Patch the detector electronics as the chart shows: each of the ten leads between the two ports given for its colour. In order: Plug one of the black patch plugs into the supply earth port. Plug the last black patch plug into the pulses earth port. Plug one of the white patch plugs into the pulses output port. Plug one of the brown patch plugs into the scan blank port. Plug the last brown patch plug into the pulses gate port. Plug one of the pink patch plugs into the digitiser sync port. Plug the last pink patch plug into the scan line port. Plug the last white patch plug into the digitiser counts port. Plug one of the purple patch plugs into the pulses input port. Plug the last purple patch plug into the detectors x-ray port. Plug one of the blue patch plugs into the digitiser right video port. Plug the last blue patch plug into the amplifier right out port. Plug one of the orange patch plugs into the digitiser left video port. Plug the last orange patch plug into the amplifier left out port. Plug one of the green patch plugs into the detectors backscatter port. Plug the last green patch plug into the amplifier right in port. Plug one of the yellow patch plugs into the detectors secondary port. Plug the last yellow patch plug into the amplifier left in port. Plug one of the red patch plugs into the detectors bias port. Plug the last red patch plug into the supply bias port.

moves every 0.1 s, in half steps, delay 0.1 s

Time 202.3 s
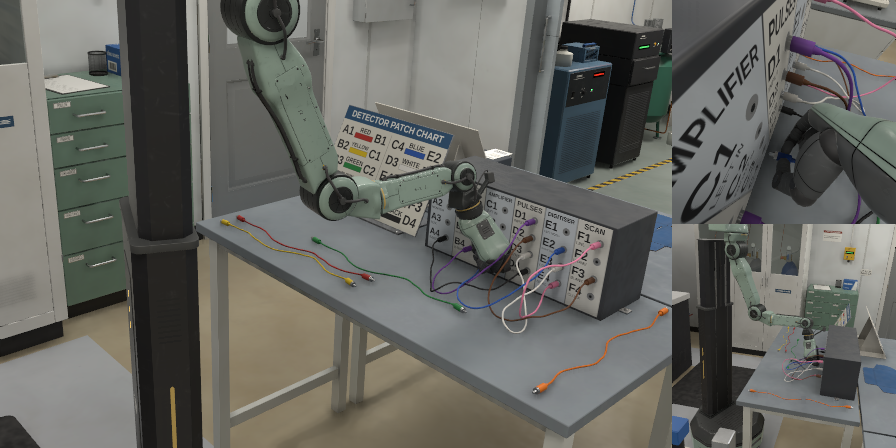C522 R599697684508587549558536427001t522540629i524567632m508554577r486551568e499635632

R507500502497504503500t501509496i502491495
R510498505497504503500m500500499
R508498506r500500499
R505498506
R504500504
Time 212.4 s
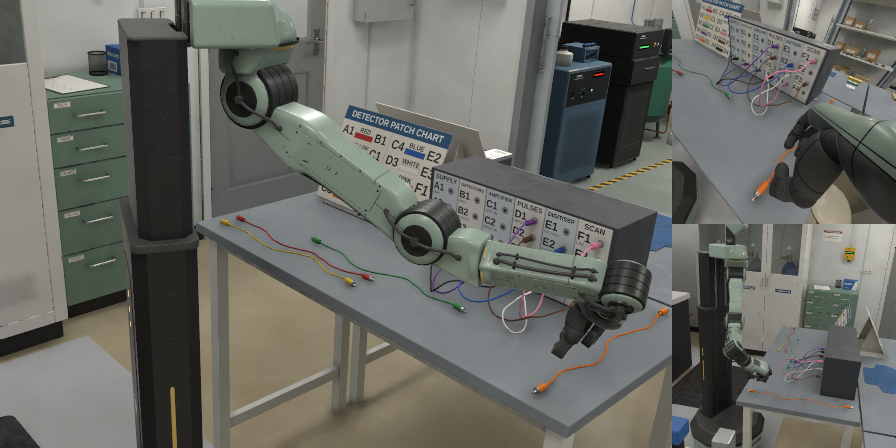C522 R611685568467593518548500588014t522533629i523580630m508553589r487548579e544630569

hold
hold
hold
R501502501496488498500
R503502503493472495500
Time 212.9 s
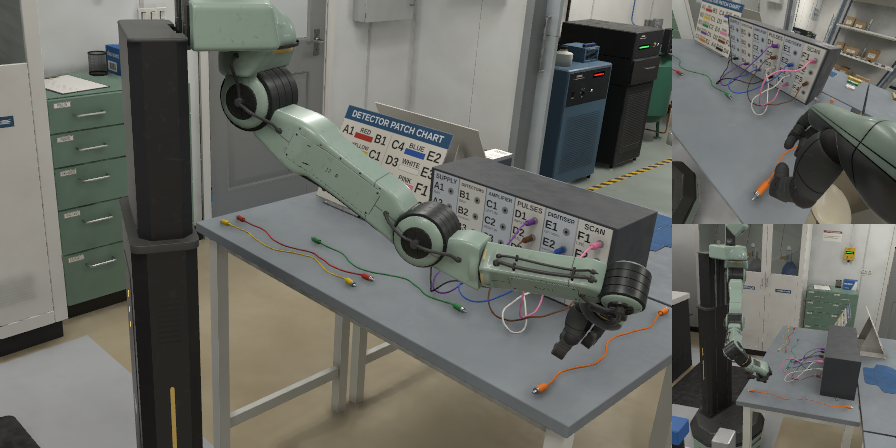C522 R611685567467593517546500589014t522533629i523580630m508553589r487548579e544630569

R505502506489456491500
R507506507487446488500
R507508507487440485500
R507508507488436484500
R504514507490438482500
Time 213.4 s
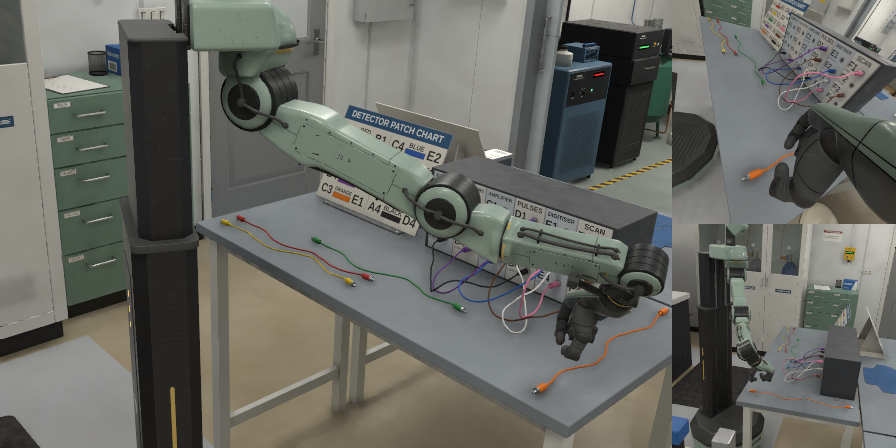C522 R612687568476597493501507600014t522533629i523580630m508553589r487548579e552618573

R501520504493444483500
R492532500496460490500
R485536498498478494500
R488526495500490497500
R495510497500498500500
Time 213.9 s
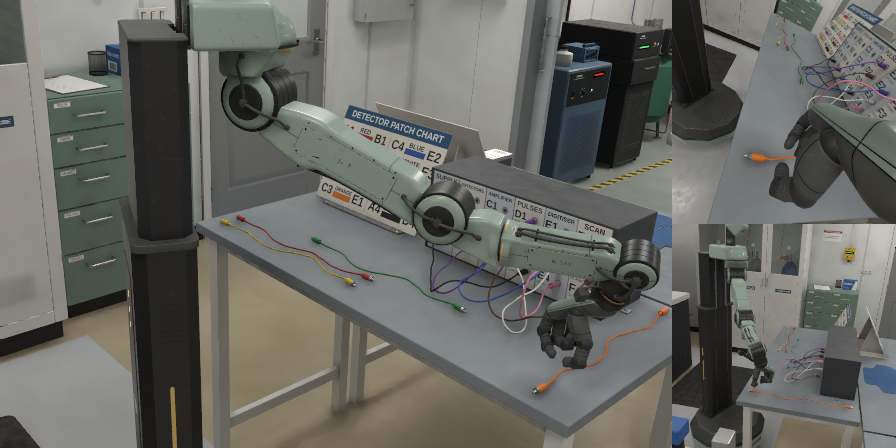C522 R611694568492598482464514592014t522533629i523580630m508553589r487548579e552624580

R500498500
hold
R497502500
R488514492503500500500
R475528484504502502500
